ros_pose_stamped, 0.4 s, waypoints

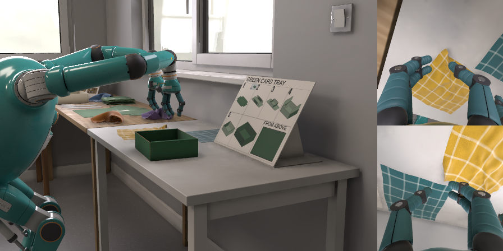R 653 -73 103, 13 2 -99, -44 90 -4, 32, tips 0 -25 146, 12 24 146, -12 24 147. L 653 136 103, 14 4 -99, 49 -87 4, 32, tips 0 25 145, 12 -24 146, -12 -24 146. Base. Camera 26 -1835 365, 36 92 -17, 93 -37 -1
right_pose: {position: {x: 0.6532, y: -0.0734, z: 0.1026}, orientation: {x: -0.226, y: 0.972, z: -0.003, w: 0.064}}
right_gripper: {position: 0.0320}
right_thumb: {thumb_x: 0.0000, thumb_y: -0.0252, thumb_z: 0.1457}
right_index: {index_x: 0.0115, index_y: 0.0238, index_z: 0.1464}
right_middle: {middle_x: -0.0115, middle_y: 0.0241, middle_z: 0.1470}
left_pose: {position: {x: 0.6525, y: 0.1356, z: 0.1031}, orientation: {x: 0.964, y: 0.256, z: 0.074, w: 0.000}}
left_gripper: {position: 0.0323}
left_thumb: {thumb_x: 0.0000, thumb_y: 0.0252, thumb_z: 0.1453}
left_index: {index_x: 0.0115, index_y: -0.0240, index_z: 0.1462}
left_middle: {middle_x: -0.0115, middle_y: -0.0244, middle_z: 0.1465}
base: {forward: 0.0000, left: 0.0000, turn_left: 0.000}

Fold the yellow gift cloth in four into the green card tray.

right_pose: {position: {x: 0.6117, y: -0.0746, z: 0.1149}, orientation: {x: -0.438, y: 0.899, z: 0.001, w: 0.020}}
right_gripper: {position: 0.0321}
right_thumb: {thumb_x: 0.0000, thumb_y: -0.0260, thumb_z: 0.1458}
right_index: {index_x: 0.0115, index_y: 0.0244, index_z: 0.1466}
right_middle: {middle_x: -0.0115, middle_y: 0.0243, middle_z: 0.1470}
left_pose: {position: {x: 0.6126, y: 0.1362, z: 0.1150}, orientation: {x: 0.896, y: 0.444, z: 0.026, w: 0.000}}
left_gripper: {position: 0.0330}
left_index: {index_x: 0.0115, index_y: -0.0248, index_z: 0.1462}
left_middle: {middle_x: -0.0115, middle_y: -0.0250, middle_z: 0.1464}
base: {forward: 0.0000, left: -0.0001, turn_left: 0.000}
